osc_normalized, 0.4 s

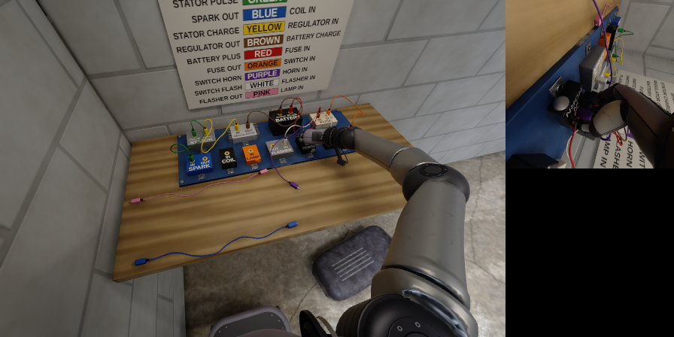R 651 -366 54, 74 -18 -65, 26 97 3, 14, tips 13 20 104, 13 58 106, 5 36 59, -8 34 53. Base. Head -14 52. Camera 124 -21 616, 60 -15 -78, -25 -97 0

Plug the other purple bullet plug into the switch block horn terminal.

[-0.105, 0.042, 0.220, -0.052, 0.016, 0.000, 0.64, 0.000, 0.000, 0.000, 0.000, 0.000, 0.000, 0.000, -0.001, 0.012, 0.000, -0.003, 0.007, 0.000, 0.000, 0.000, 0.000, 0.000]
